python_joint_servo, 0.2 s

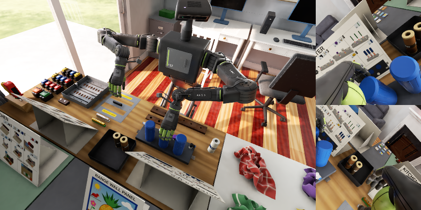R joints 103 66 -92 129 -108 71 -128, 430 -210 268, 0 -1 -100, 97 26 0, 52, tips 15 13 124, 21 80 126, 4 81 125, -12 81 122, -28 83 109. L joints 101 36 -112 116 52 -70 93, 490 113 164, 0 0 -100, -100 -4 0, 66, tips 15 -6 124, 21 -87 126, 4 -88 126, -13 -88 122, -27 -90 109. Torso joints 366. Base. Camera 964 272 891, -63 -28 -72, -46 89 5
right.servo_j([1.801, 1.156, -1.602, 2.256, -1.890, 1.234, -2.237])
right.gripper.move(0.052)
right.move_thumb(0.015, 0.013, 0.124)
right.move_index(0.021, 0.080, 0.126)
right.move_middle(0.004, 0.081, 0.125)
right.move_ring(-0.012, 0.081, 0.122)
right.move_little(-0.028, 0.083, 0.109)
left.servo_j([1.760, 0.637, -1.946, 2.020, 0.914, -1.223, 1.621])
left.gripper.move(0.066)
left.move_thumb(0.015, -0.006, 0.124)
left.move_index(0.021, -0.087, 0.126)
left.move_middle(0.004, -0.088, 0.126)
left.move_ring(-0.013, -0.088, 0.122)
left.move_little(-0.027, -0.090, 0.109)
torso.move(0.366)
base.move(0.000, 0.000, 0.000)

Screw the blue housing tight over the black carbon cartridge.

right.servo_j([1.803, 1.155, -1.601, 2.255, -1.887, 1.235, -2.238])
left.servo_j([1.742, 0.461, -1.918, 1.906, 1.045, -1.550, 2.056])
left.gripper.move(0.067)
left.move_index(0.022, -0.088, 0.126)
